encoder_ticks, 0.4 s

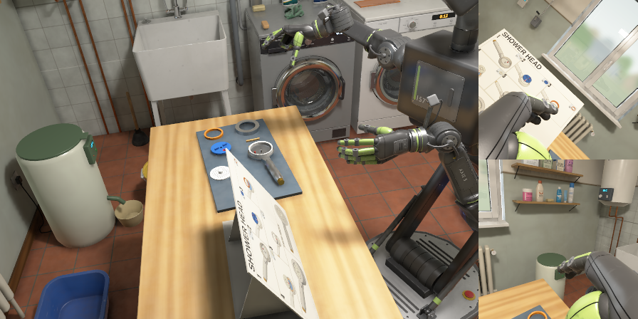R joints 7 96 29 144 53 -104 117, 382 -399 1201, 67 -7 -74, 30 -88 36, 96, tips 15 -12 123, 23 106 124, 6 106 125, -10 40 67, -22 39 60. L joints 19 13 -20 143 16 -66 92, 438 30 1127, 39 -91 -13, -92 -38 -10, 96, tips 15 12 123, 21 -106 124, 4 -106 125, -13 -107 122, -28 -104 102. Torso joints 407. Base. Camera 1104 742 1766, -34 -73 -58, -87 49 -10
2122,3146,2383,3682,2652,870,3384,96,15,-12,123,23,106,124,6,106,125,-10,40,67,-22,39,60,2269,2193,1822,3670,2235,1296,3094,96,15,12,123,21,-106,124,4,-106,125,-13,-107,122,-28,-104,102,407,0,0,2048

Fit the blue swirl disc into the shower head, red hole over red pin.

2122,3146,2383,3682,2652,870,3384,96,15,-12,123,23,106,124,5,106,125,-10,40,67,-21,39,60,2269,2193,1822,3670,2234,1296,3094,96,15,12,123,21,-106,124,4,-106,125,-13,-107,122,-28,-104,102,407,-16,-100,2135
